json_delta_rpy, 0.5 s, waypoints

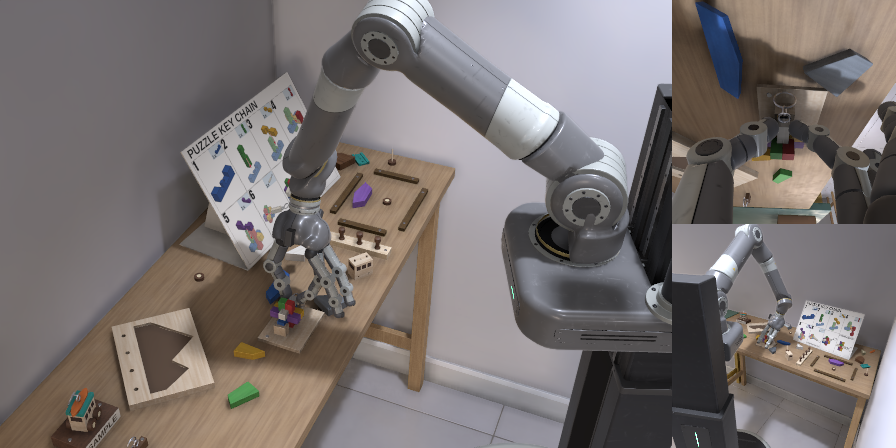R 539 -152 63, 11 28 -95, -94 35 0, 10, tips 0 -18 176, 30 107 170, 0 15 178, -30 107 169. Base. Camera 408 1078 1164, 3 -80 -60, -100 -4 0

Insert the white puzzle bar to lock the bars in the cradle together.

{"arm": {"position": {"x": 1.5, "y": 5.6, "z": 0.1}, "rotation": {"roll": 0.0, "pitch": 0.0, "yaw": 0.1}, "grip": 0.00, "thumb": {"thumb_x": 0.0, "thumb_y": 2.0, "thumb_z": -1.0}, "index": {"index_x": 0.0, "index_y": -0.3, "index_z": 0.3}, "middle": {"middle_x": 0.0, "middle_y": -3.0, "middle_z": -1.0}, "ring": {"ring_x": 0.0, "ring_y": -0.3, "ring_z": 0.3}}}
